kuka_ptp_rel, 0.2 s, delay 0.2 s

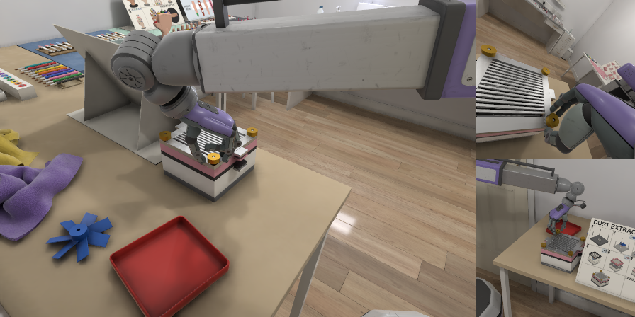R joints -18 81 241 -21 -112 144, 669 125 878, 0 0 -100, -62 -78 0, 30, tips 15 25 121, 24 70 123, 6 70 123, -8 31 78, -18 33 70. Torso joints 695. Base. Camera 391 517 1216, 40 -71 -58, -85 -52 5

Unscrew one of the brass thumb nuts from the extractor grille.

GRIP(19.2)
SET_thumb({thumb_x 0.1, thumb_y 2.0, thumb_z 0.0})
SET_index({index_x 0.0, index_y -1.6, index_z 0.0})
SET_middle({middle_x 0.0, middle_y -3.8, middle_z 0.0})
